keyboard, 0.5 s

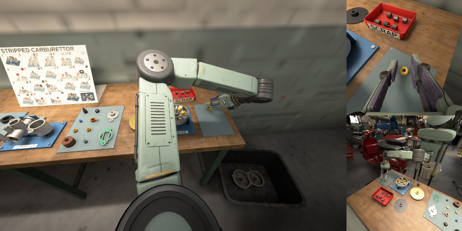R 197 425 496, -41 70 58, 81 0 58, 27. Base. Head -5 46. Camera 483, 0 72 69, 100 0 0

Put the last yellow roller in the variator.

> d1 f18 s3
